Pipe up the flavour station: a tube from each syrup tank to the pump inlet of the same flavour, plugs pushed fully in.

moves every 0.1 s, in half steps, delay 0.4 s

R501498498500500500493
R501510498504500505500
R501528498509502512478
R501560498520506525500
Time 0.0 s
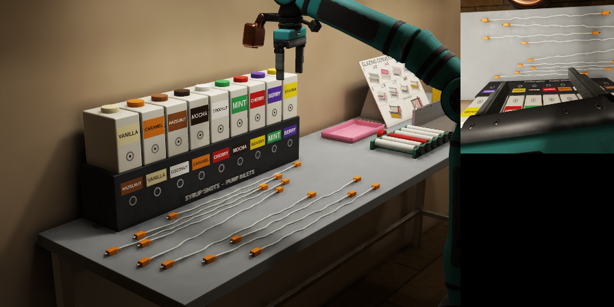C517 R544579690500600500449500414110

R501592498530508540481
R500620500539512552500
R499640502547512564500
R499648502551514568480
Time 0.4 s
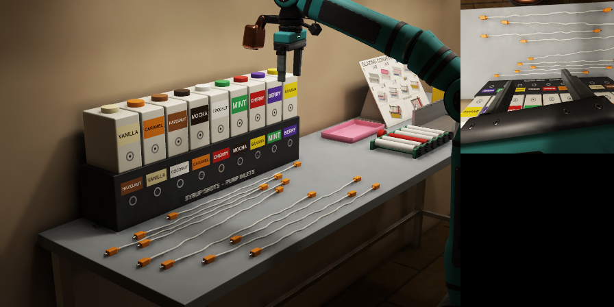C517 R543583690495600504448501415087

R500652500554514570500
R503648499554514570484
R504642498552514567500
R505622496544510560494
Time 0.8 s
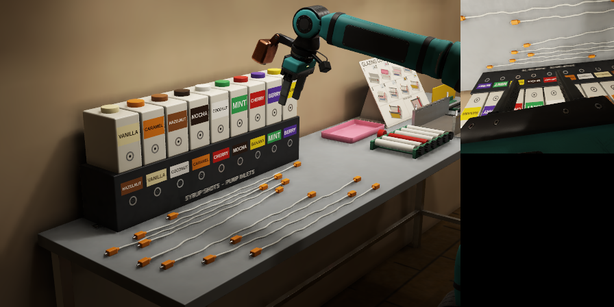C517 R543600691472593522443502418058

R504596493535506548500
R502566492525502533500
R502538492
hold
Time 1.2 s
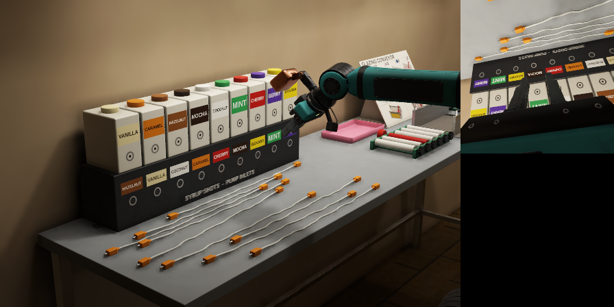C517 R543622691445568549435502424026

hold
hold
hold
hold
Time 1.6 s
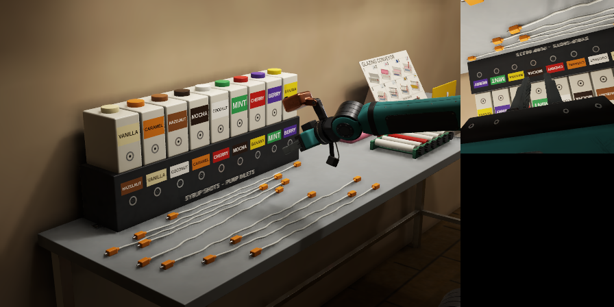C517 R543633691436551558433500425026

hold
hold
R503496499
hold
hold
R503496499
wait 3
R499504509497512501500
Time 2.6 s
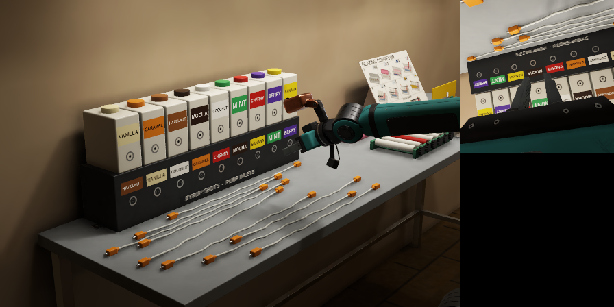C517 R543633690435550558434500425026

R498510520497526501500
R495518532496542500500
R494520543497554501500
R493522552497564501500
R494524559497576501500
R495526562497584501500
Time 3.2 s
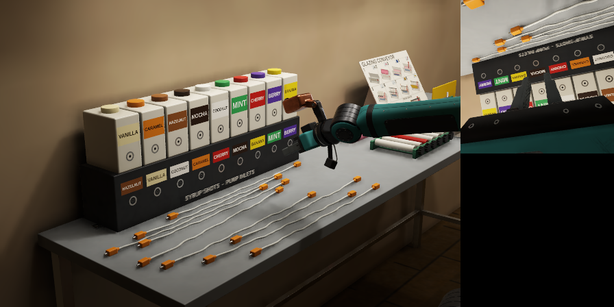C517 R543634692440551561428499430026

R495528562496590500500
R496530560496592500500
R498532556494592499500
R497534554494594499500
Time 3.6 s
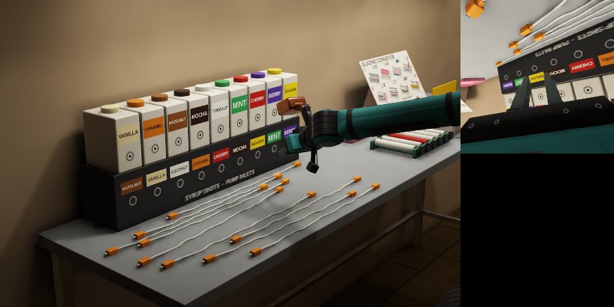C517 R542639701468553578407498463026

R498534552495594497500
R496534551495592497500
R494534550493590496500
R496536544492578498500
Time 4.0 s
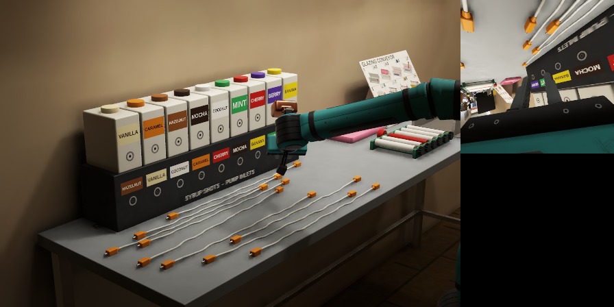C517 R541643710502556583400497505026

R501540535495554497500
R508536523497532498500
R507524511
hold
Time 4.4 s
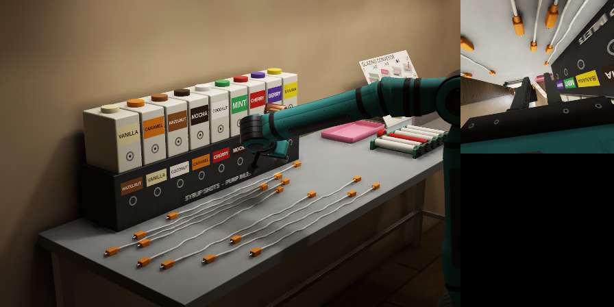C517 R540649718540558571414498551026

hold
hold
hold
hold
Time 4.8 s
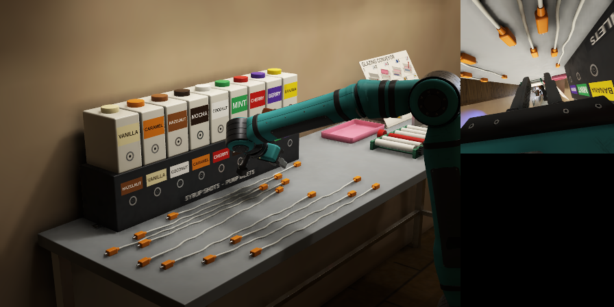C517 R540654721553559561425500566026

R506514506
R513532514
R519554523500502500500
R524568527
R522566526
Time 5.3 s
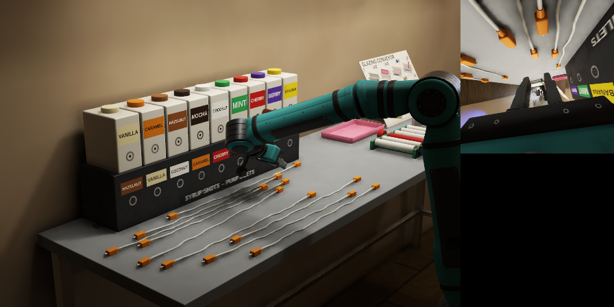C517 R540655722554559561425500566026

R520558521
R514536512
hold
hold
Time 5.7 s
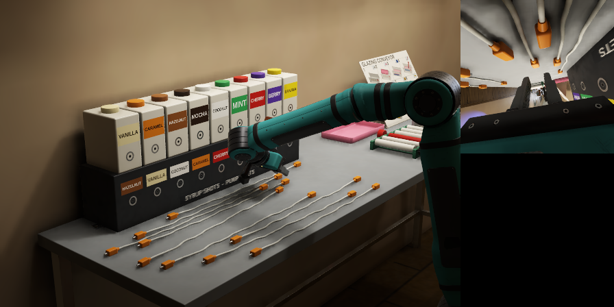C517 R542663725554559560426500567026

R502500501500500500474
hold
hold
hold
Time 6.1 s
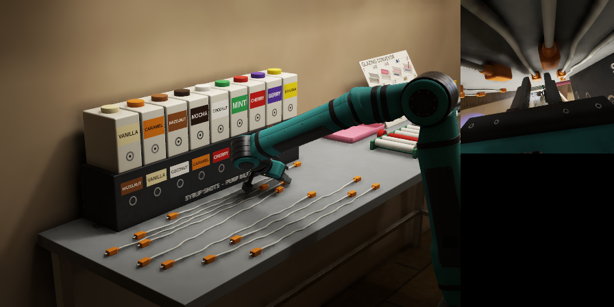C517 R545669727554559560426500567026

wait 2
R499480495
R495460493502498501500
R491432495502488501500
R494416503502472501500
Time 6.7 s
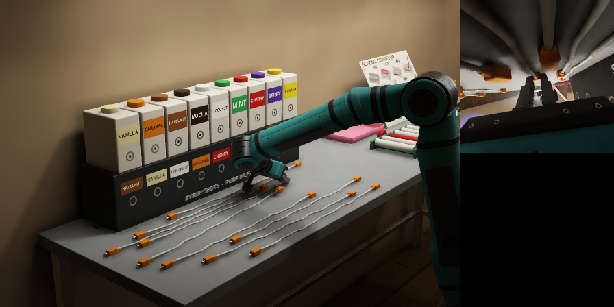C517 R544669727554559560426500567014

R500428523502448501500
R510450543502428501500
R517472556502414501500
R517484558503408502500
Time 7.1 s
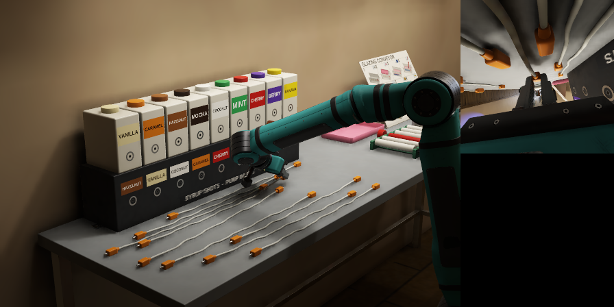C517 R543662727551558563423500563014

R516488557503404502500
R516490553503404502500
R516490548503408502500
R515490543503414502500
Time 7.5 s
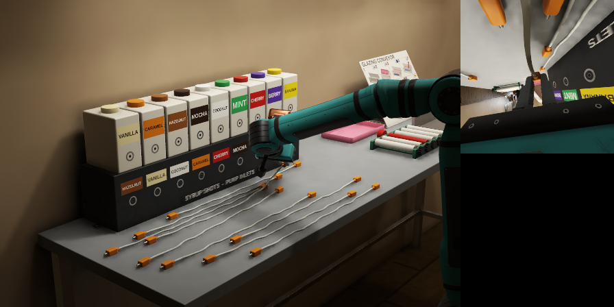C517 R545655735523558578404500528014

R513490533503428502500
R511490525503446502500
R509492517503460502500
R506492513503470502500
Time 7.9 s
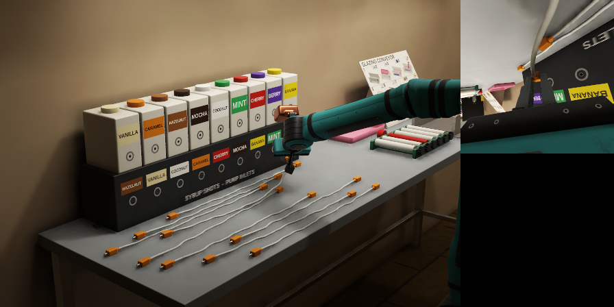C517 R546655742488558580401500485014

R506494513502474501500
R507494511502476501500
R507496511500478500500
R506494510502478501500
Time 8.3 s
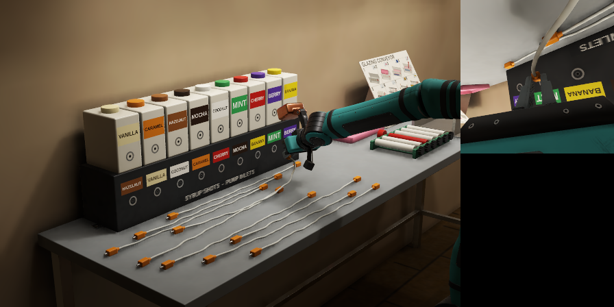C517 R548654746464557574410500457014

R505494512500478500500
R503494515502476501500
R501494519500476500500
R498494520502476501500
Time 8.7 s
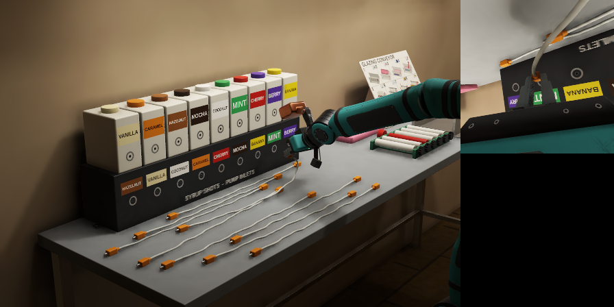C517 R549654748455557569416500445014

R497494521502476501500
R495494520502474501500
R490492522502478501500
R478494527
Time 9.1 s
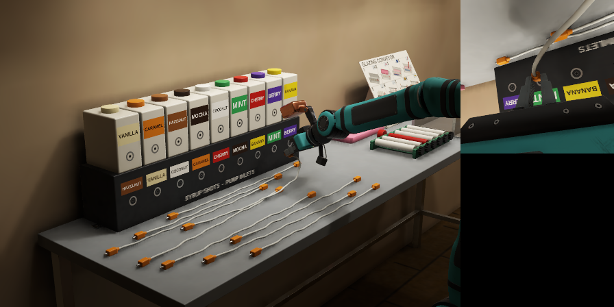C517 R549653751447557563423500436014

R476494526
R481496517
hold
hold
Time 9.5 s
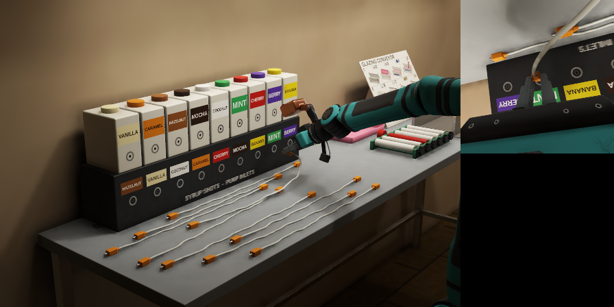C517 R548653754439556556432500427014

hold
hold
R493498505
R484498512
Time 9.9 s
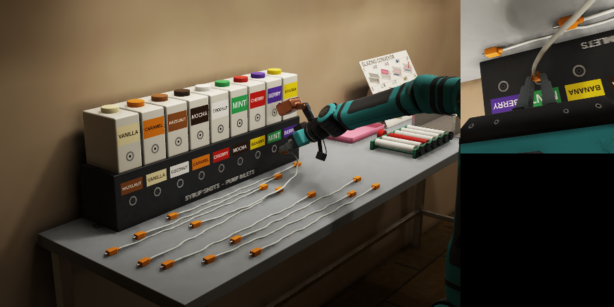C517 R545653757438556555433500425014

R478500518
R477498519
R478498518
R477498519
R477498519
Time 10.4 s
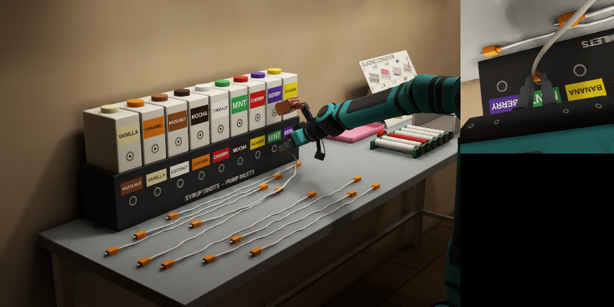C517 R543653758438556555433500425014

R480498519
R485498514
hold
R486500513
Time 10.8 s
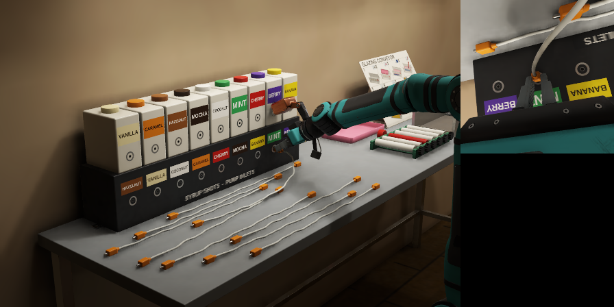C517 R540653761438557555433500425014

hold
hold
R496500502
R505500496
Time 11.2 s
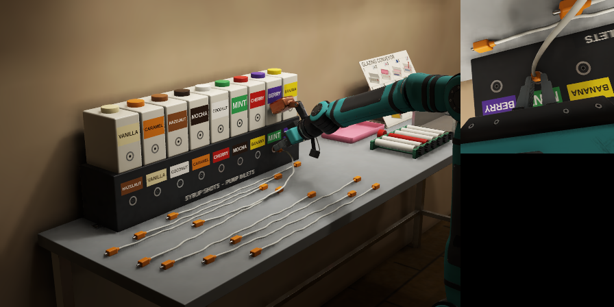C517 R540652761439557554434500425014

R506500494
hold
hold
hold
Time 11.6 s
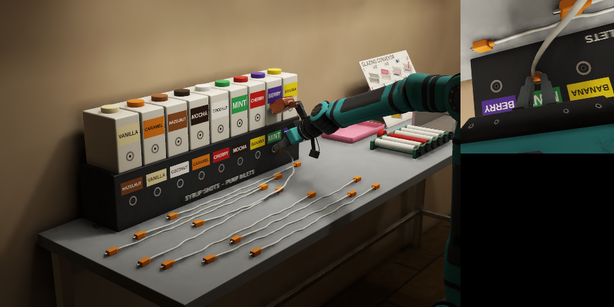C517 R540652761438557555434500425014

R502500497500498500511
R501496498
R506480494
R511456488
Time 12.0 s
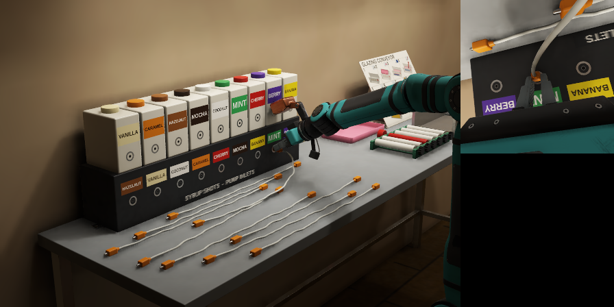C517 R540652761438555555433500425014

R520420481
R524392474500502500500
R523388467498512499500
R519398463498524499500
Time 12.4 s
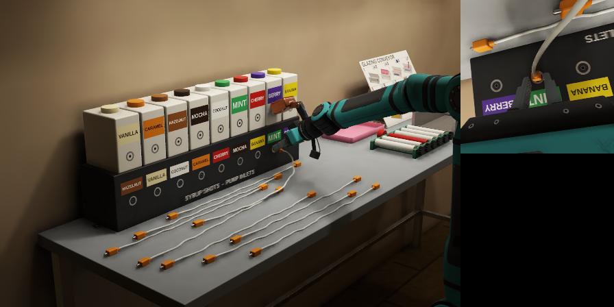C517 R541651761437555555434500425025

R516416461498534499500
R509442464500538500500
R505470468500540500500
R500492472500540500500
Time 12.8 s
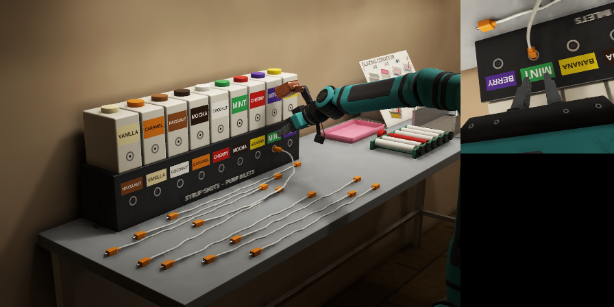C517 R544637757439556556432499427025

R496504475500542500500
R496506475500544500500
R496510470500550500500
R497514466500558500500
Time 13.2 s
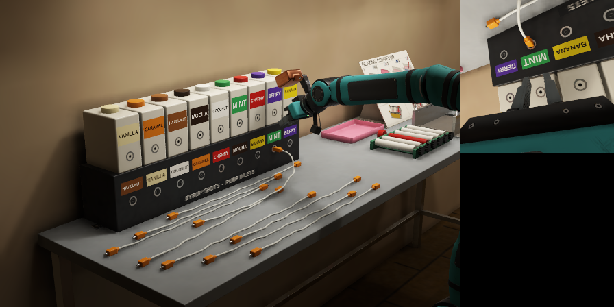C517 R545629752452557566419499441025

R495518460500566500500
R495520453500578500500
R495524444502588501500
R495526437500594500500
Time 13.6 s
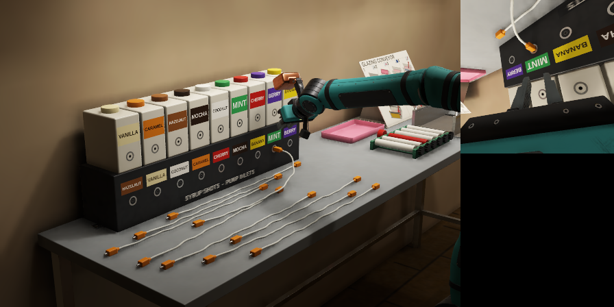C517 R544631747472558576406499466025

R491530431500598500500
R488536429498598499500
R481550436498592496500
R470572469498572496500
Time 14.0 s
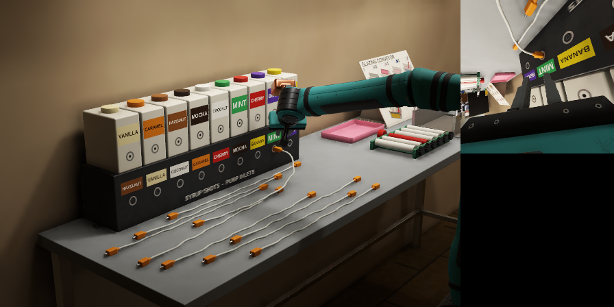C517 R544635741501558581400499502025

R461588500498550496500
R464584523
R472564525
R486538517
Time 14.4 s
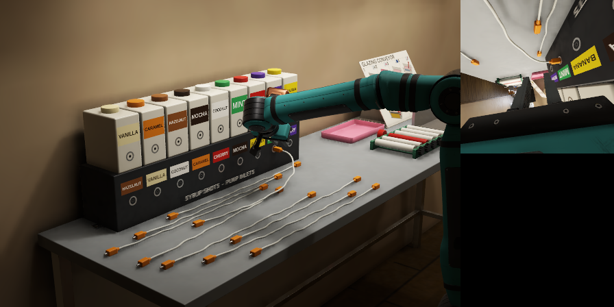C517 R541642730543558569415499553025

hold
hold
hold
hold
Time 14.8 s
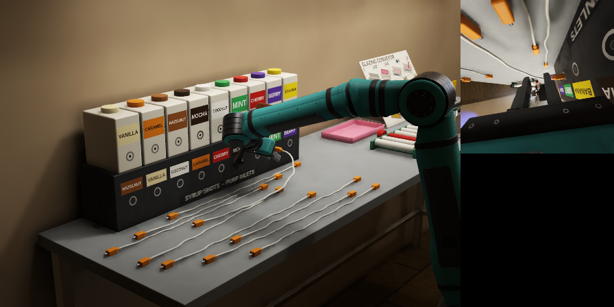C517 R536653733551558563422500563025

R506514506499496502500
R513530514500492500503
R519552523500490500500
R525564528500488500500
R524564527
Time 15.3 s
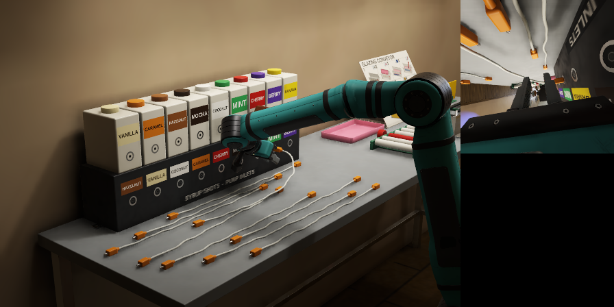C517 R535655734551558563422500563025

R519554523
R513536514
hold
hold
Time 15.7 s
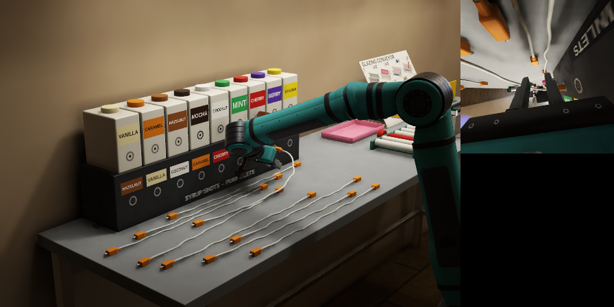C517 R537661737548559565420500560028

R501500498500500500472
R501498498
hold
hold
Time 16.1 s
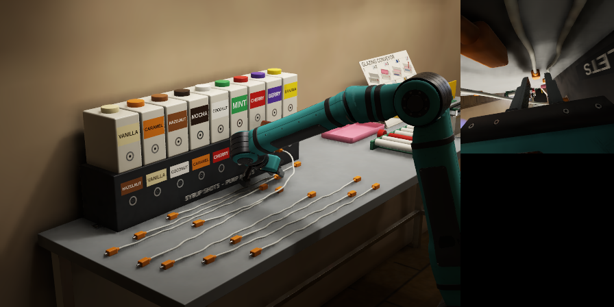C517 R539668740547559566418500558028

hold
hold
R499478495
R495456488500498500500
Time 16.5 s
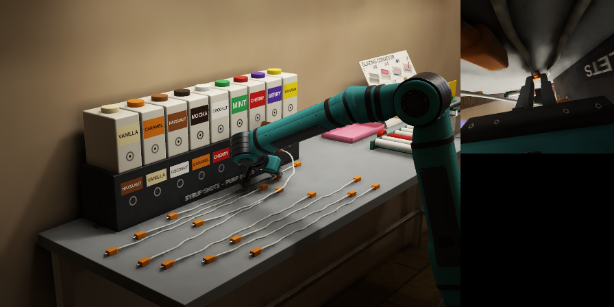C517 R540669740547559566418500558014

R491430483502484501500
R487418483502464501500
R488430489502440501500
R491452495502420501500
R494474499503408502500
R494484499503402502500
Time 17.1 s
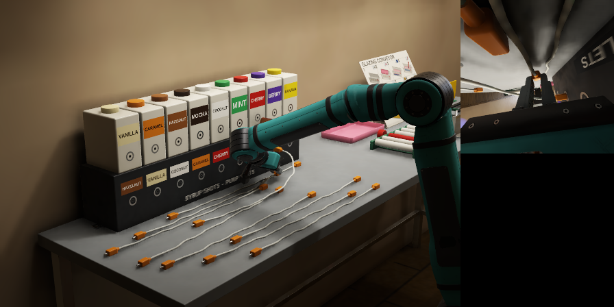C517 R539664739546559567417500556014

R495488497503398502500
R495490493503400502500
R496490491503412502500
R498492492503428502500
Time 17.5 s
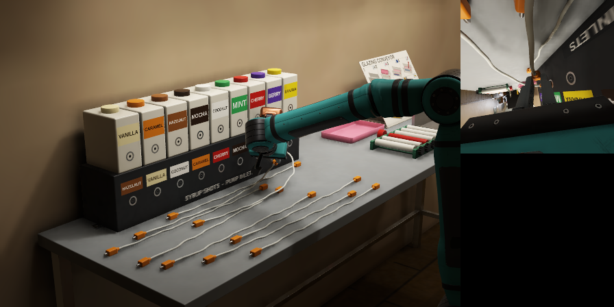C517 R537655738514558580402500518014

R498494492502442501500
R500494493501448503500
R499494495501456503500
R497490498501464503500
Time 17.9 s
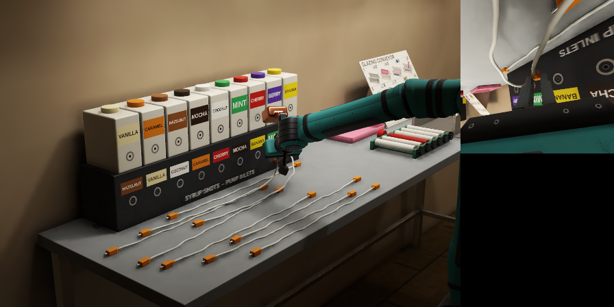C517 R536654738478557579404500473014

R495492501502470501500
R494494503502474501500
R495494504502474501500
R494494503502476501500
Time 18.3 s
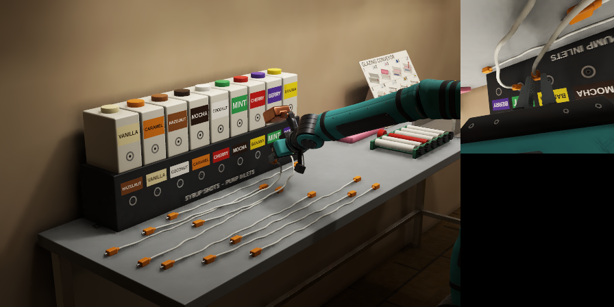C517 R536654736455557569416500446014

R493494505502476501500
R481494512502482501500
R472494521502488501500
R474496522
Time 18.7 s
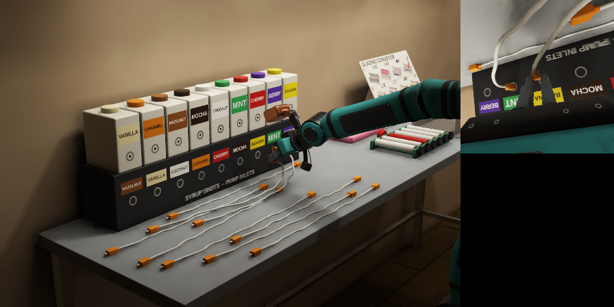C517 R535653737445557561425500433014

hold
hold
hold
hold
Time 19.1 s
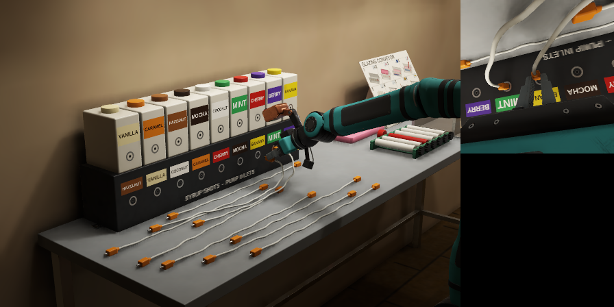C517 R532653739439556556433500426014

hold
R494496503
R487494511
R481494517
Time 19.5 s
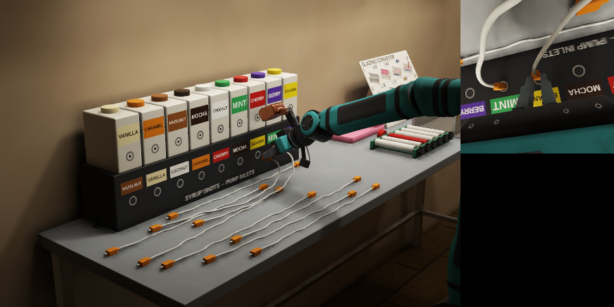C517 R530653741438556555433500425014

R479494520
R480496519
R477496519
R477496519
R478498518
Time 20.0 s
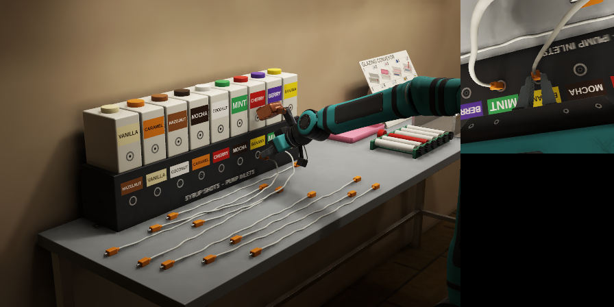C517 R528652742438556555433500425014

R483498513
hold
R486500513
hold
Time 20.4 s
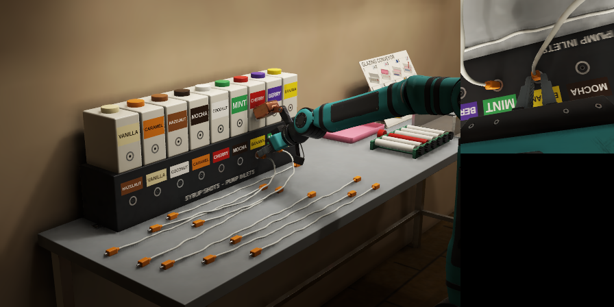C517 R526652744439557555434500425014

hold
hold
R496500502
R503500495
R506500494
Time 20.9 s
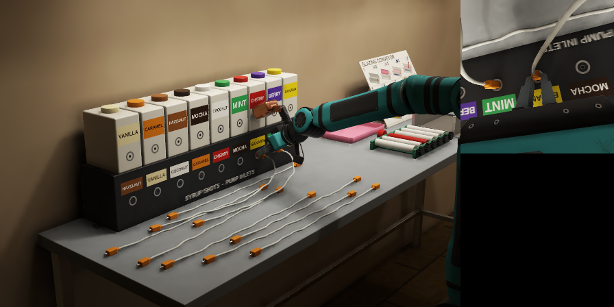C517 R526652744439557554434500425014

hold
hold
hold
R502500497498500499511
R502496497
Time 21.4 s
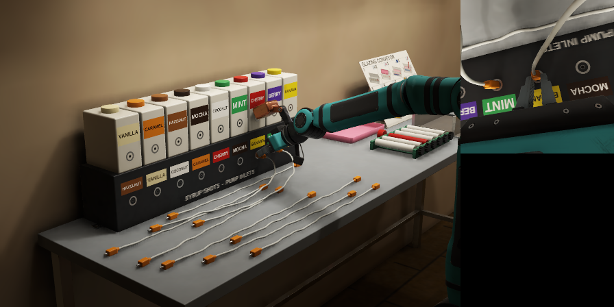C517 R526652744438556555433500425014

R509480492
R518458485
R538428478497508501500
R556410479492518502500
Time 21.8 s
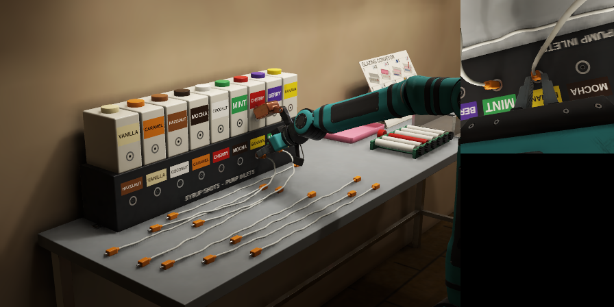C517 R526652744438556555433500425025

R566422494483534506500
R571450513475548507500
R571478529469558510500
R577494539463570509500
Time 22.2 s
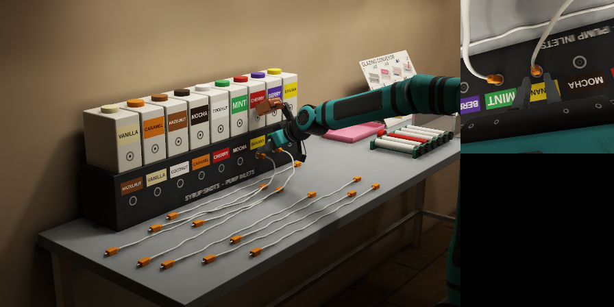C517 R528648743438556555433499426025

R583500545459578511500
R587504545456586512500
R587506545455588511500
R588506544454590513500
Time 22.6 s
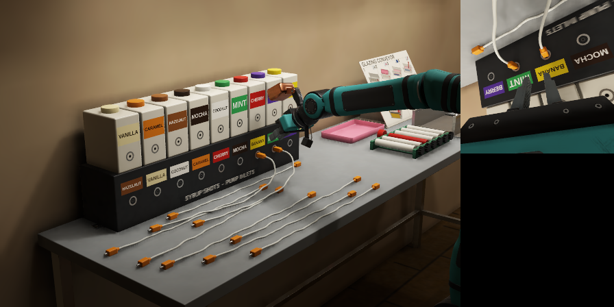C517 R538638743449561560419489442025

R586508543454590513503
R585512544454588513500
R572524548457582510500
R535554555466564508500
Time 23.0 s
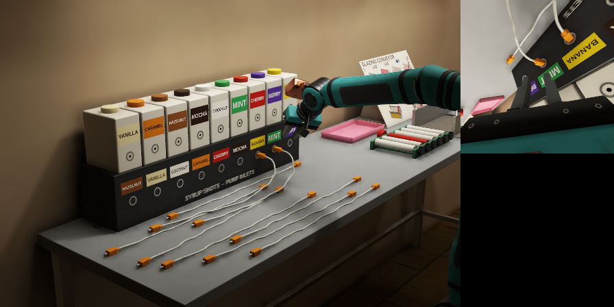C517 R552639751474575561404474491025

R501576558476544505500
R478580550486524501500
R474562538
R482536520
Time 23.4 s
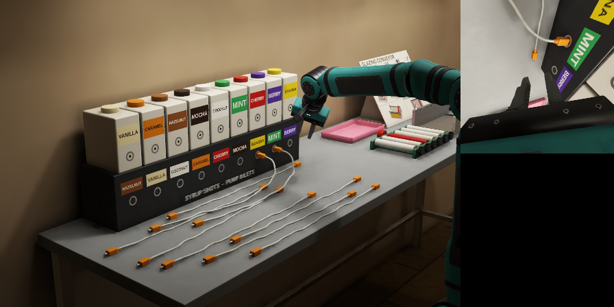C517 R564641758492586551411470535028

hold
hold
hold
hold
